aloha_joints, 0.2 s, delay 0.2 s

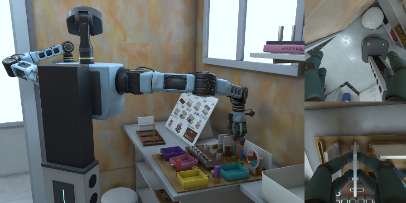R joints 91 87 -107 69 -84 75 -55, 384 -632 106, 0 0 -100, -81 -59 0, 0, tips 19 -8 131, 19 8 132, -19 8 131, -19 -9 131. L joints 148 82 -123 122 110 -107 131, 353 334 329, 0 0 -100, 0 -100 0, 112, tips 19 66 131, 19 -66 131, -19 -66 131, -19 66 131. Torso joints 741. Base. Camera -952 -696 568, 91 35 -21, 36 -93 -1
[2.587, 1.429, -2.151, 2.134, 1.914, -1.862, 2.286, 1.00, 0.019, 0.066, 0.131, 0.019, -0.066, 0.131, -0.019, -0.066, 0.131, -0.019, 0.066, 0.131, 1.588, 1.518, -1.864, 1.199, -1.469, 1.307, -0.964, 0.00, 0.019, -0.008, 0.131, 0.019, 0.008, 0.132, -0.019, 0.008, 0.131, -0.019, -0.009, 0.131, 0.741, 0.000, 0.000, 0.000]

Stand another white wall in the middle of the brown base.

[2.587, 1.430, -2.151, 2.134, 1.914, -1.862, 2.285, 1.00, 0.019, 0.066, 0.131, 0.019, -0.066, 0.131, -0.019, -0.066, 0.131, -0.019, 0.066, 0.131, 1.711, 1.606, -1.700, 1.399, -1.579, 1.574, -0.838, 0.00, 0.019, 0.006, 0.125, 0.019, -0.013, 0.121, -0.019, -0.011, 0.120, -0.019, 0.009, 0.121, 0.741, 0.000, 0.000, 0.000]
